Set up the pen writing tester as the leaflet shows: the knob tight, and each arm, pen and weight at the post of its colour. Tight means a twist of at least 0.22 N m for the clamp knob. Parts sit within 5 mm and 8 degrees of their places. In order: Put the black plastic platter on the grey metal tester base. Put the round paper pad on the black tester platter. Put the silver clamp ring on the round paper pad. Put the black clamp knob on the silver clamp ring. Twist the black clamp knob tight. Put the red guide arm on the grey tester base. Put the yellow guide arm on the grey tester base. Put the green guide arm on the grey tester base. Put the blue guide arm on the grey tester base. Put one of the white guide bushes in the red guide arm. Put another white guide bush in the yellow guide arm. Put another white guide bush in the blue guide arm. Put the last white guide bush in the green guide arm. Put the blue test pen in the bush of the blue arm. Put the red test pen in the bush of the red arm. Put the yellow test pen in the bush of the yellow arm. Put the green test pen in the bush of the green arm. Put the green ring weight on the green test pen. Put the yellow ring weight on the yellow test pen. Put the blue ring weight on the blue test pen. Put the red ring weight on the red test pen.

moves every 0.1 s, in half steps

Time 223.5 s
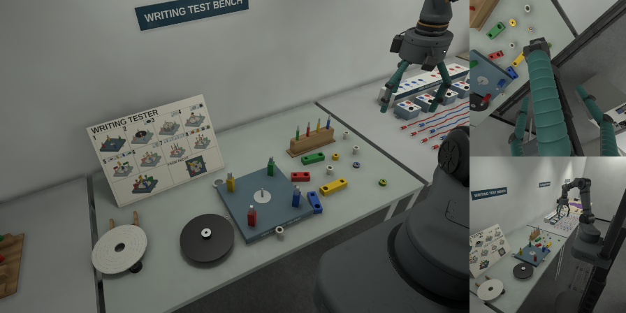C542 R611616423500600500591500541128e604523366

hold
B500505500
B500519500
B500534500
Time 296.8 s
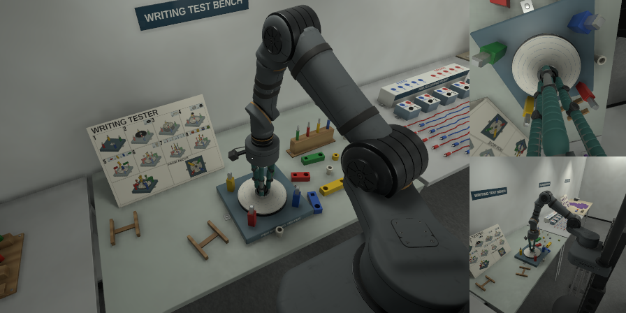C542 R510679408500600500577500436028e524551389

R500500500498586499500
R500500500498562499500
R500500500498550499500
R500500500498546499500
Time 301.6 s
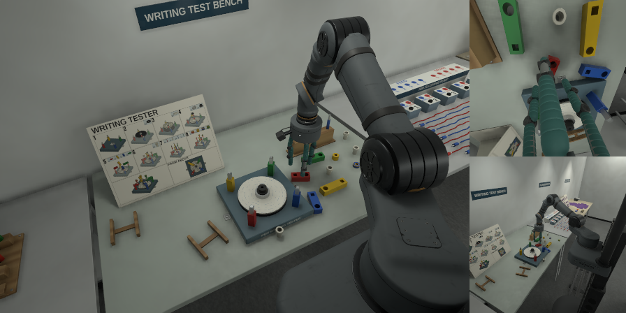C542 R548683436500600499585500448065e554561402

hold
hold
hold
R501522498
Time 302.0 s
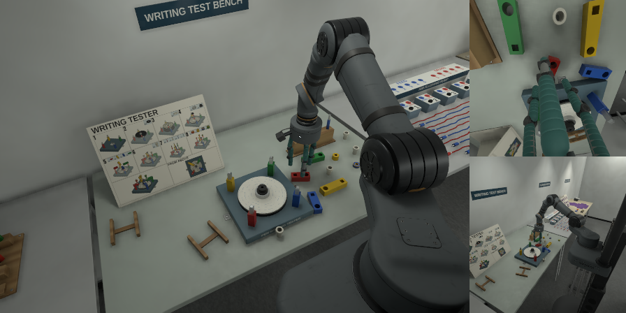C542 R547684436500600500585500447065e554561403

R501542498501502498500
R500550500
R499542502
R502524501
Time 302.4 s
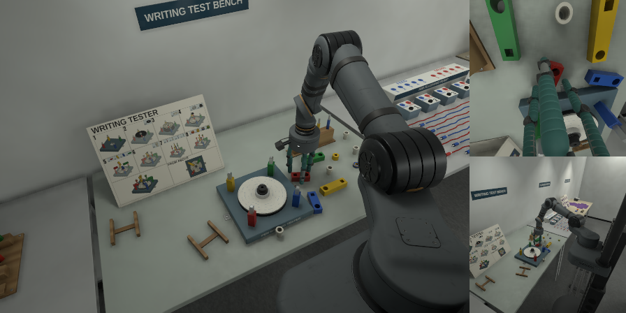C542 R548694436501600500585499447065e553569405

hold
R500500500
R500500500500500500471
hold
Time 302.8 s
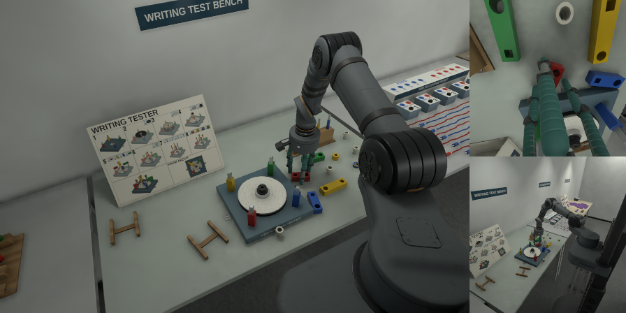C542 R548694436501600500585500447062e553569405

hold
hold
hold
hold
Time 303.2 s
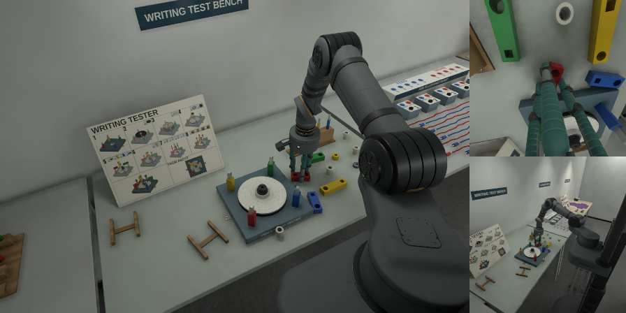C542 R548694436501600500585500447041e553569405

hold
hold
R498500499500500500493
R498500499500500500504
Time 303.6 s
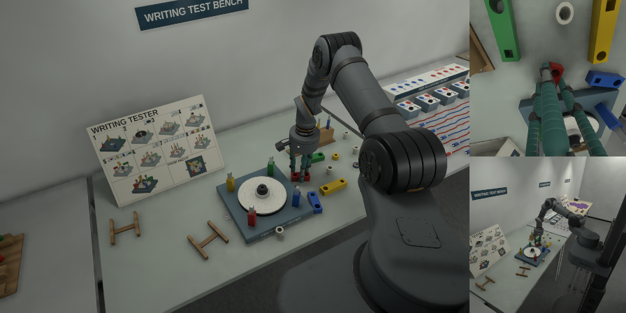C542 R548694436501600500585500447041e553569405

hold
hold
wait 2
R501482498
R496460494500496500500
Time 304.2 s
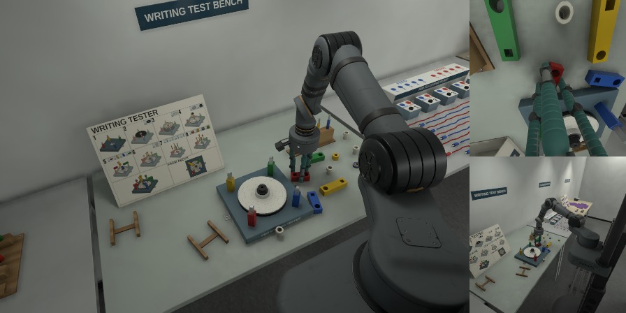C542 R548693435501600500585500447041e553568405

R480440478500484500500
R462430462500468500500
R446432446498456499500
R437440437497448501500
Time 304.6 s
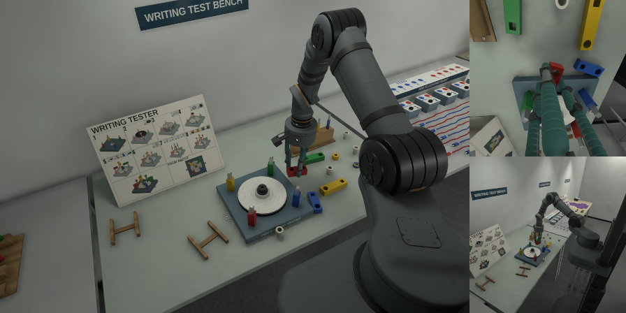C542 R541679428500600501594500465041e549554398

R432446433497446501500
R431450430498446499500
R429454428498444499500e460458444
R427458427498444499500
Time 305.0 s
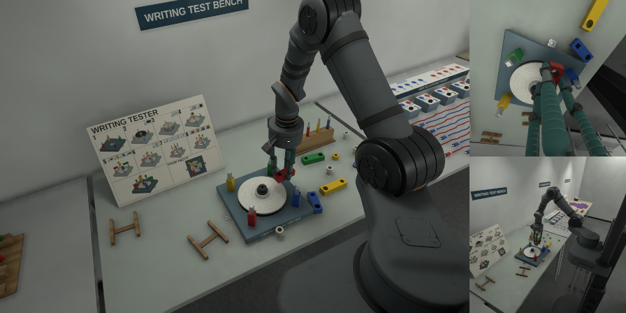C542 R526668413500600501600500505041e540542386

R429462428497446501500
R427466427496446501500
R426470426496446499500
R427474429498448499500
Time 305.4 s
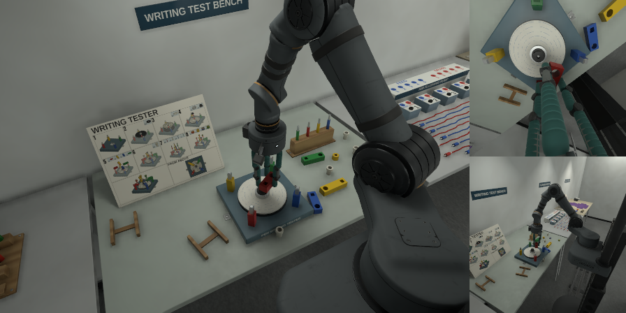C542 R511660397500600500590500544041e530535374

R437490437500460500500
R450506449499472502500
R470518471497486501500
R489520490
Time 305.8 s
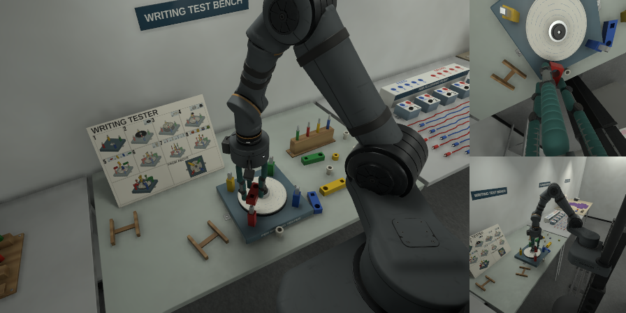C542 R500660386500600500578499563041e522534368

R496514499
R500508500
hold
hold
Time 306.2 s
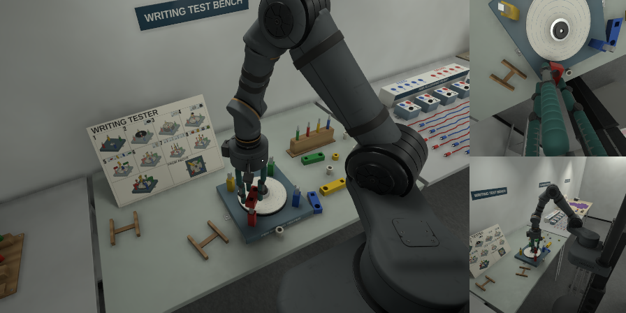C542 R500663386500600500578500563041e521536369

hold
R500502500
R501506498
R501510498
R500512500
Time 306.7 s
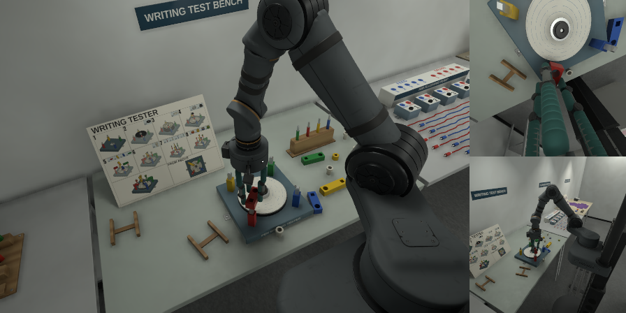C542 R500664386500600500578500563041e520537370

R500512500
R500510500
R500510500
R500512500
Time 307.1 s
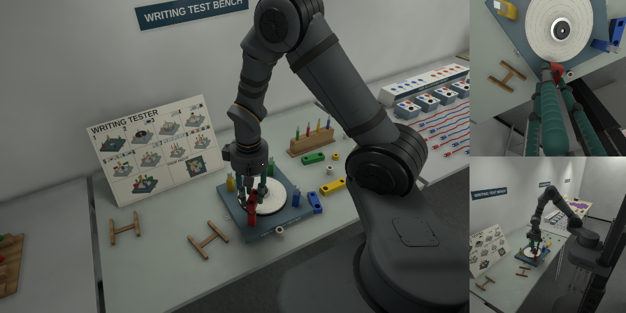C542 R500666386500600500578500563041e519538371

R500512500
R500512500
R500510500
R500510500
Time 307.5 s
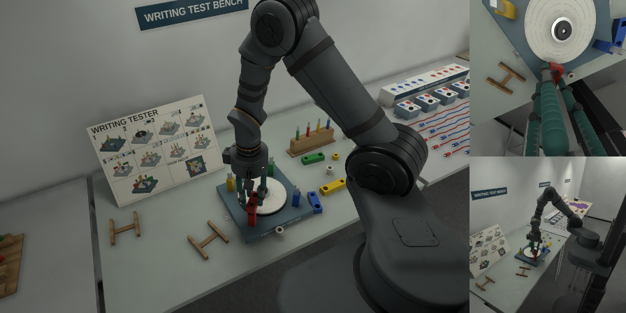C542 R500669386500600500578500563041e518540372

R500510500
R500512500
R500512500
R500510500
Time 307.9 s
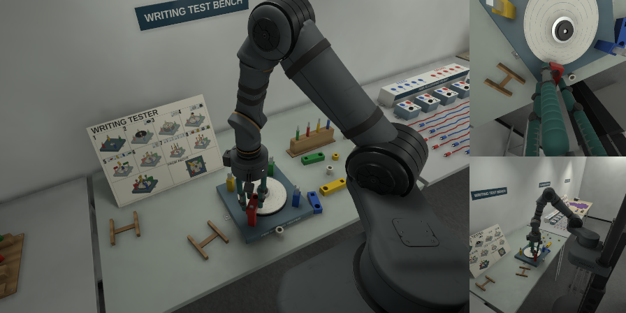C542 R500672386500600500578500563041e517542373

hold
hold
R500500500502500501510
hold
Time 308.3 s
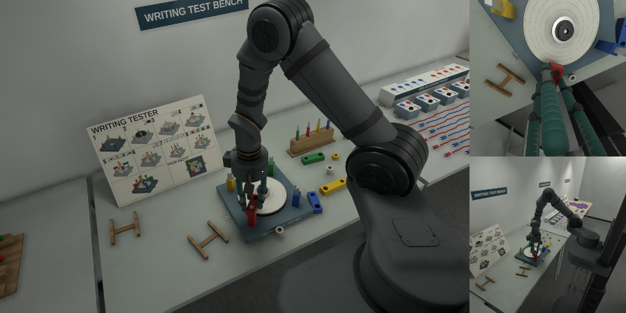C542 R500672386500600500578500563041e516542373

R500502500500500500500
hold
R500500500
R500486500
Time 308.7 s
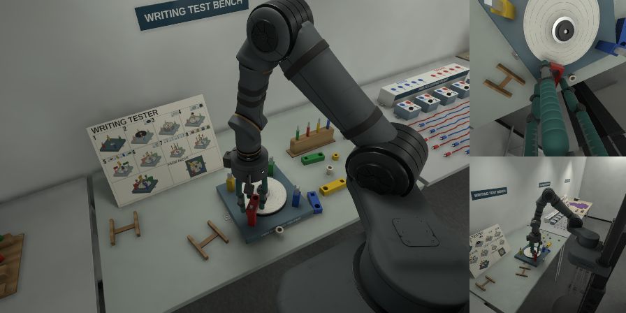C542 R500672386500600500578500563051e516543373

R500466500500500500514
R506448502
R517436506500502500500
R542446518500508500500
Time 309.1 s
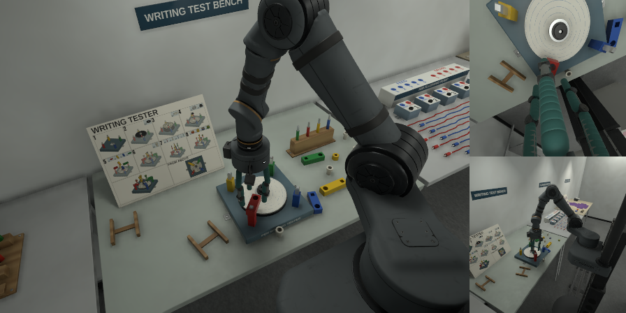C542 R501662386500600500578500562064e522535369

R571468532498516499500
R592490541498524499500
R599502546500528500500
R599508544501528498500
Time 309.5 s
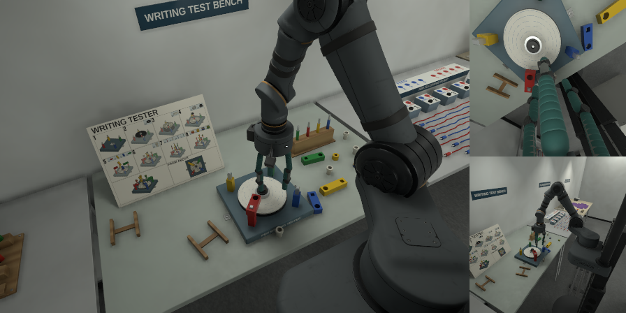C542 R519658395499600500587501549065e537532373

R599508544501528498500
R597508545500528500500
R599510546500528500500
R599516546501528498500
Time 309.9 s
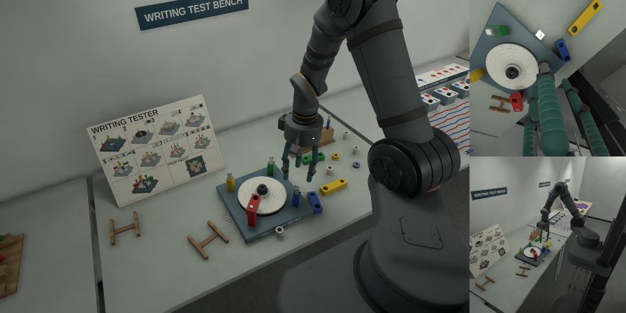C542 R540660405499600499595501530065e552534379

R597522545501528498500
R593532542501528498500
R592542541503528499500
R588548540503528499500
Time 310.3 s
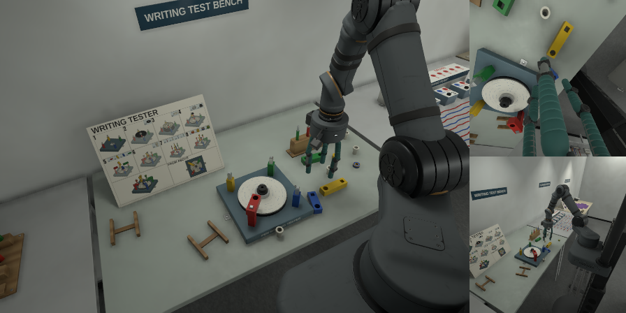C542 R560667415500600500600500510065e565540388

R584552539501528498500
R571556534501522498500
R552558526503514499500
R532546517503508499500
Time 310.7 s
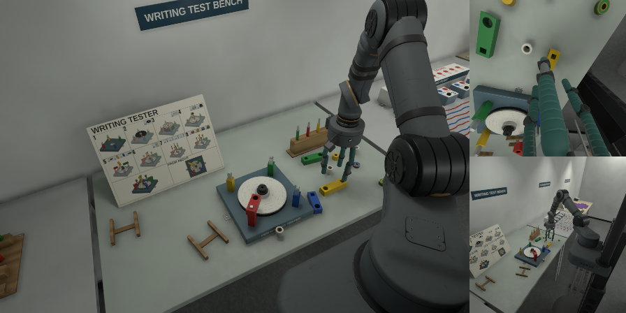C542 R576679422500600499600500493065e576552396

R515532507
R503518503
R500510500
hold
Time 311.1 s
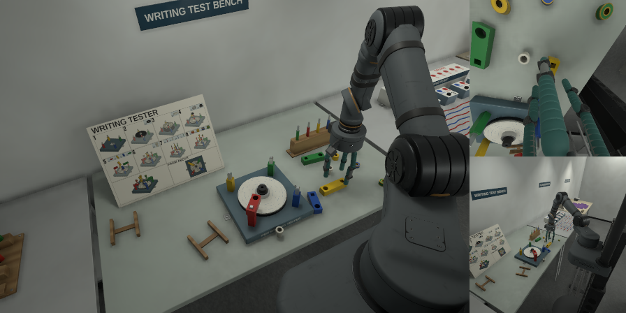C542 R578684423500600500600500492065e577556398

hold
R500522500500502500500
R500544500500504500500
R500550500
